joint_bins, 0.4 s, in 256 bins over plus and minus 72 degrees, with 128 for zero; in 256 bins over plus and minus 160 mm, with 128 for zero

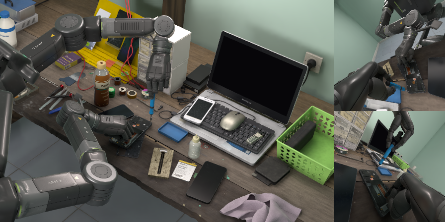R joints 89 -19 -94 87 14 -102 101, 486 226 18, 42 7 -91, 91 -2 42, 0, tips 21 44 80, 17 48 125, 6 44 75, -10 40 66, -22 39 60. L joints -59 136 78 55 140 -97 -94, 583 302 141, 3 -6 -100, 31 95 -5, 3, tips 16 -33 125, 17 -58 126, 7 -45 62, -10 -43 56, -22 -42 51. Torso joints 129. Camera 329 -1141 1264, 16 76 -63, 99 -15 7

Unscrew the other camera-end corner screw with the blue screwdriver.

128 128 128 128 128 128 128 0 128 128 128 128 128 128 128 128 128 128 128 128 128 128 128 127 128 128 128 128 129 127 0 128 128 127 128 128 128 128 128 128 128 128 128 128 128 128 128
